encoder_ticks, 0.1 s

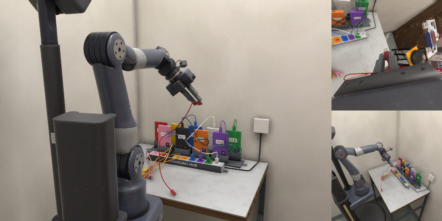R joints 10 -6 98 142 -71 5, 367 -185 359, 20 -63 -75, -21 -78 59, 15. Torso joints 494. Base. Camera -804 -391 590, 94 27 -22, 27 -96 -1
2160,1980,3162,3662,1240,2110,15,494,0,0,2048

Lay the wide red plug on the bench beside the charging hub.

2197,2003,3239,3575,1382,2337,0,494,0,0,2048
